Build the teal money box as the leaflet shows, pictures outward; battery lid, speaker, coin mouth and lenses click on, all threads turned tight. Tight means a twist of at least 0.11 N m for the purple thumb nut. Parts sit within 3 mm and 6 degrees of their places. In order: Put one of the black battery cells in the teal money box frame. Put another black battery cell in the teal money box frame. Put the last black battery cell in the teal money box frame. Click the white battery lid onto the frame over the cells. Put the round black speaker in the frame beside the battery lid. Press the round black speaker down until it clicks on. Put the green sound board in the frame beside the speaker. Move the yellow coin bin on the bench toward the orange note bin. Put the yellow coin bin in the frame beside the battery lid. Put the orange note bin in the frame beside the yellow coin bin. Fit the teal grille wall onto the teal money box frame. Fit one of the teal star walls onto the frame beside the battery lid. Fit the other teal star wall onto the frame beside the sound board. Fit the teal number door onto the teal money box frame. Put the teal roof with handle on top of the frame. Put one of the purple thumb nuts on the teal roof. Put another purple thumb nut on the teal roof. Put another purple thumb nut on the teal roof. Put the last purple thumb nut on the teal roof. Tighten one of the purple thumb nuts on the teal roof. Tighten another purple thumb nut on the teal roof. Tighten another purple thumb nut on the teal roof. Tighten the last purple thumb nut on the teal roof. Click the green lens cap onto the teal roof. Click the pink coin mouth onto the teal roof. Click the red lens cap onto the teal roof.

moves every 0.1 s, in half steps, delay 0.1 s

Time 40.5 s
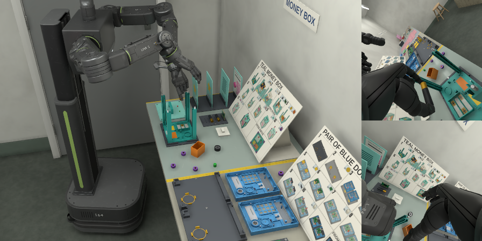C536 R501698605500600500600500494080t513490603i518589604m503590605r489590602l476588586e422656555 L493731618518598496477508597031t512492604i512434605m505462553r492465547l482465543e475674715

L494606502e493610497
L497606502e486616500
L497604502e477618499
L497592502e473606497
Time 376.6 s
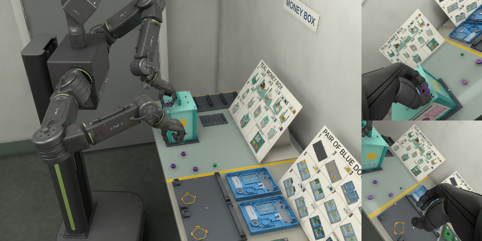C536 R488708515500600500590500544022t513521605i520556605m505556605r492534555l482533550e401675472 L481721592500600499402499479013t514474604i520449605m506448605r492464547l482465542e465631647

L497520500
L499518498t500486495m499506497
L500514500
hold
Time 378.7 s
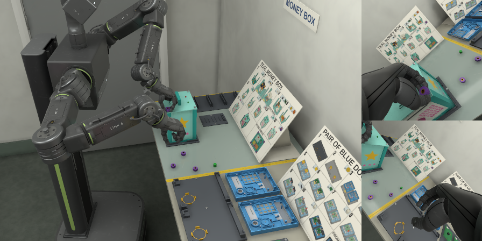C536 R487708515500600500590500544022t513521605i520556605m505556605r492534555l482533550e401675472 L481726592500600500402500480013t513474604i520449605m505448604r492464547l482465542e467634645

L497500502500552500500
L497500502500582500500e523530589
L498500504497606500500e527546623
L498500504497618500500
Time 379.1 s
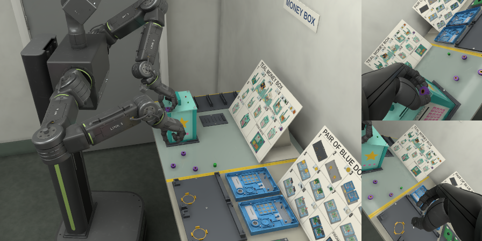C536 R487708515500600501590500544022t513521605i520556605m505556605r492534555l482533550e401675472 L481726592499600500402499519013t513474604i520449605m505448604r492464547l482465542e469636656

L500500503499624498500
L500500503499626498500e482496579
L497500502499628498500e469462532
L498500501497626500500
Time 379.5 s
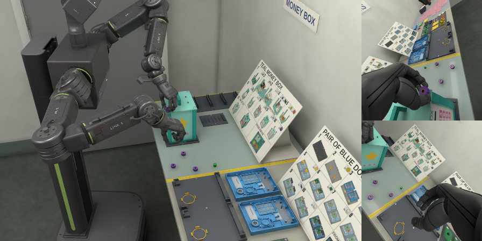C536 R487708515500600500590500544022t513521605i520556605m505556605r492534555l482533550e401675472 L481726592499600501439499579013t513474604i520449605m505449604r492464547l482465542e467637670

L500496500496610498500e453414416
L502494499494592499500e469444421
L500498503499580498500t501485496m500504499e491482452
L499500508503582500500e509508474
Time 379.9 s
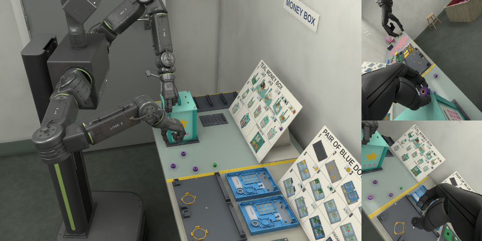C536 R487708515500600500590500544022t513521605i520556605m505556605r492534555l482533550e401676472 L481726591501600498493502600013t513475604i520450605m505449604r492464547l482465542e462627660

L497498507503592500500e525530490
L499500506503588500500e532542497
L501500504503568500500e529542504
L501500504502542499500
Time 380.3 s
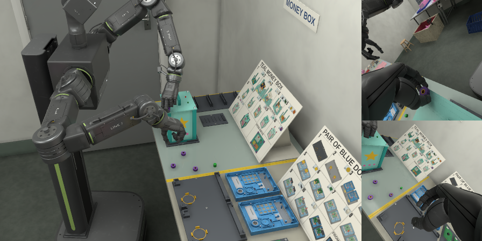C536 R488708515500600500590500544022t513521605i520556605m505556605r492534555l482533550e401676472 L481726592500600499541501591013t513474604i520449605m505449605r492464547l482465542e466632659

L500500503500520500500
L500498503500508500500
hold
hold
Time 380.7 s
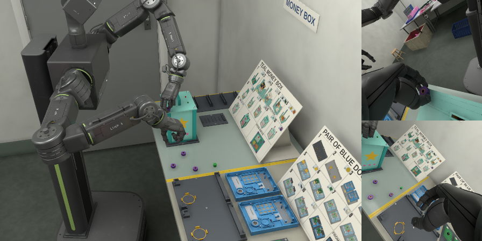C536 R487708515500600500590500544022t513521605i520556605m505556605r492534555l482533550e401676472 L481726592500600500549500587013t513474604i520448605m505448605r492464547l482465542e467633660

hold
Lt500490497i499506498
Lt500497499i500502499m500502499
Lt500501500i500499500m500499500
Lt500501500i500499500
Lt500502500i500498500m500498500
Lt500502500i500498500m500497500
Lt500506500i500494500m500494500r500501501l500501501
Li499494500m500494500r500502503l501502502
Lr500501505l500501504
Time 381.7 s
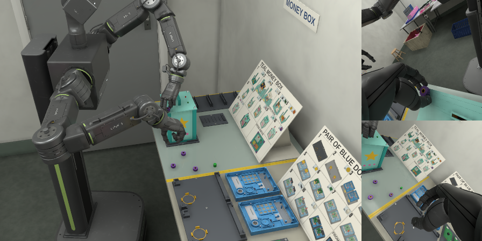C536 R488708515500600500590500544022t513521605i520556605m505556605r492534555l482533550e401676472 L481726592500600500549500587023t513479604i520443605m505443605r492465547l482466543e467633660

Lr500501504l500501503
Li500499500
L497488502m501500500r500500502l500501504e500500507
L497478502r500500502e496496512
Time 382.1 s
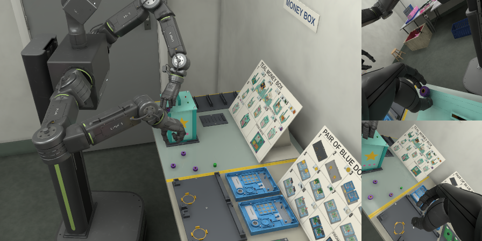C536 R488708515500600500590500544022t513521605i520556605m505556605r492534555l482533550e401676472 L481726592500600500549500587029t513481604i520440605m505440605r492466552l482467546e467633660

L497472502e495494513
L498470501t500501500m500499500r500500502e495494513
L503458498498496501500e493492517
L509450491496490501500r500500502e492494523
